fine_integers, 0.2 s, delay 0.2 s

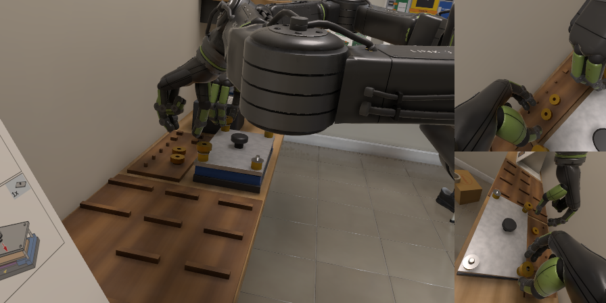R 484 -145 74, 0 0 -100, 35 94 0, 35, tips 15 22 124, 23 72 126, 7 72 126, -10 40 66, -21 39 59. L 533 3 87, -1 0 -100, -96 27 1, 35, tips 15 -22 125, 24 -72 126, 7 -72 125, -10 -40 66, -21 -39 60. Base. Camera 330 717 327, 15 -92 -35, -98 -20 10
48358,-14464,7444,-5617,-30904,-76,3472,1527,2182,12426,2338,7156,12579,658,7152,12553,-999,4045,6585,-2146,3870,5933,53316,275,8701,18921,-25006,-153,3490,1476,-2182,12467,2405,-7173,12569,659,-7169,12496,-1005,-4027,6591,-2148,-3915,5968,0,0,0

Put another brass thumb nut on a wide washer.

48416,-14534,7317,-5631,-30893,-74,3506,1522,2157,12429,2334,7149,12581,663,7172,12559,-1000,4043,6559,-2114,3852,5928,54515,-602,5263,16742,-26464,2,3520,1462,-2195,12466,2403,-7168,12571,658,-7175,12493,-1008,-4036,6603,-2124,-3912,5971,12,1,-3
